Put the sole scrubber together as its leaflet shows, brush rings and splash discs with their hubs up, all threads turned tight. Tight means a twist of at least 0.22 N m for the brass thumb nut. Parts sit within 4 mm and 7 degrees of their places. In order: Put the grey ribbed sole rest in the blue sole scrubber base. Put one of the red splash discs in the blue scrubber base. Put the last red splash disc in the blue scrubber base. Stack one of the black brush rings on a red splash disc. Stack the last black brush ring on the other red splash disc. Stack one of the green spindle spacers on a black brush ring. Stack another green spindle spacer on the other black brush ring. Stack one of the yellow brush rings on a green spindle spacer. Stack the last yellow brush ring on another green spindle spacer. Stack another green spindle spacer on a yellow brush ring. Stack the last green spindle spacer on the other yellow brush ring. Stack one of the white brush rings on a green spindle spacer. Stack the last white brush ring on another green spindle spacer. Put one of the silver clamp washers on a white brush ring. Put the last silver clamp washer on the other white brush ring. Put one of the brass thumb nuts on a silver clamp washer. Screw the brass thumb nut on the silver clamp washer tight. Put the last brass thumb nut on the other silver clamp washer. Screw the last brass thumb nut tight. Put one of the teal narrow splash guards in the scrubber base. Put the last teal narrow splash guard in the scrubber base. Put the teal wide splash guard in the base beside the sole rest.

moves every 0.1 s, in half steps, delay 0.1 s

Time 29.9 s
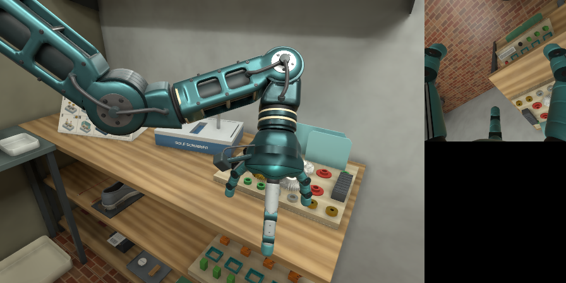C527 R529582342500600500518500598148t500416653i573542653m427542653e468534351

hold
B500500497
B500500490
B500500479
B500500469
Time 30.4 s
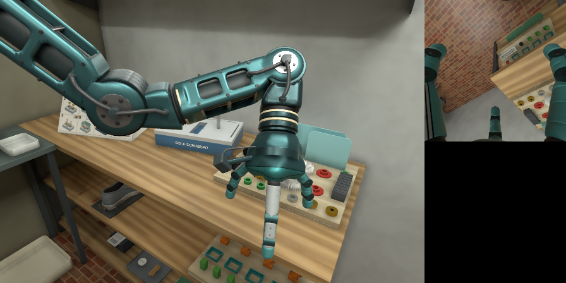C527 R530582338500600500521500598148t500416653i573542653m427542653e469534350

R500500497 B500500460
B500500451
R500500497 B500500443
B500500436
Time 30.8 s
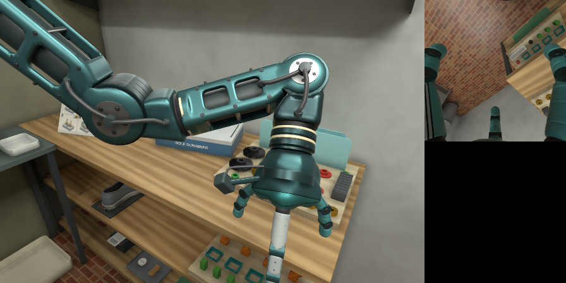C527 R530582319500600500535500594148t500416653i573542653m427542653e471534340

B500500431
B500500427
B500500424
B500500421
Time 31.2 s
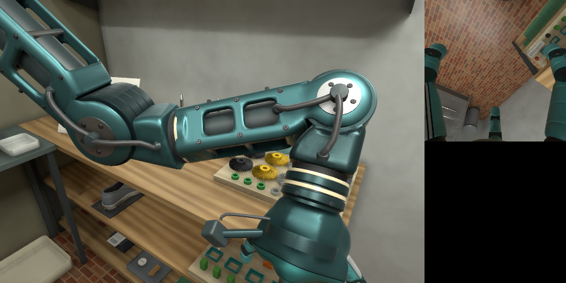C527 R526582292500600500555500584148t500416653i573542653m427542653e473534325

B500500421
B500500422
B500500424
B500500427
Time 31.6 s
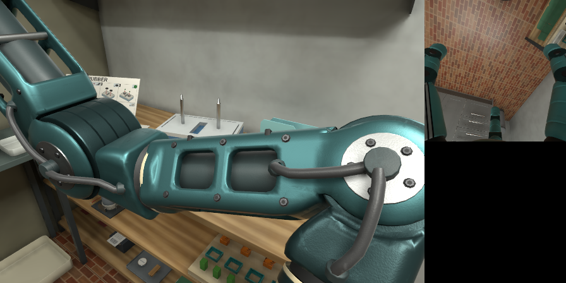C527 R515582264500600500573500568148t500416653i573542653m427542653e471534309

B500500432
B500500438
B500500446
B500500454
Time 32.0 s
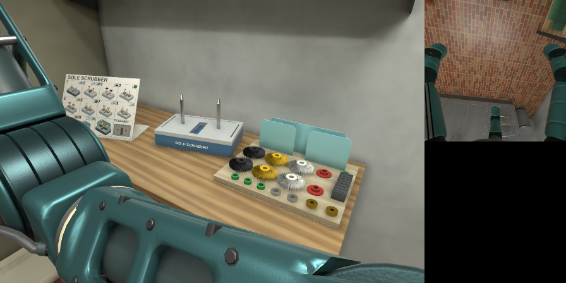C527 R501582244500600500585500553148t500416653i573542653m427542653e467534296

B500500462
B500500472
B500500482
R502500502 B500500492
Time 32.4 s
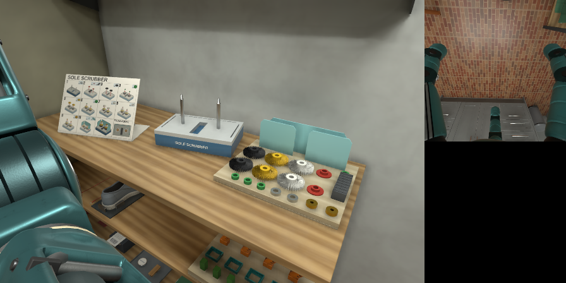C527 R493582236500600500589500545148t500416653i573542653m427542653e464534291

B506500502
B517500512
R505500503 B531501522
B543501530
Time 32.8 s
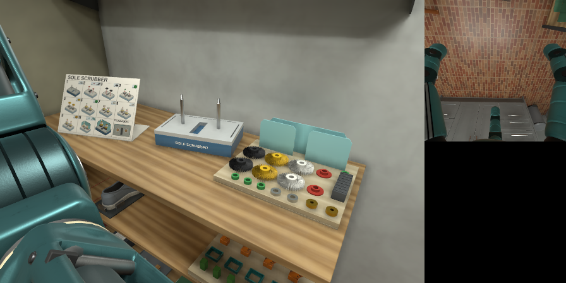C527 R501581241501600500588499547148t500416653i573542653m427542653e471534296

R513502510 B553502535
B558502539
B560502539
R496498500 B558502538
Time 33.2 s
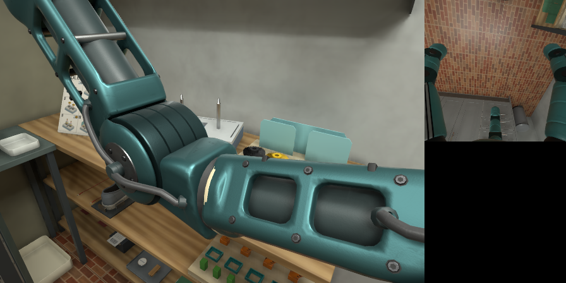C527 R533582266500600500582500557148t500416653i573542653m427542653e496534316

B552502535
B543501528
B531501520
B518500512
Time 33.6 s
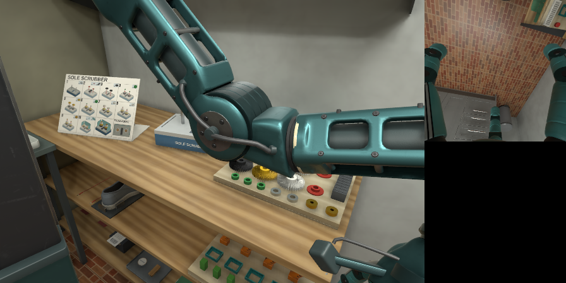C527 R555582288500600500577501564148t500416653i573542653m427542653e513534334

R493498491
R491498491
hold
hold
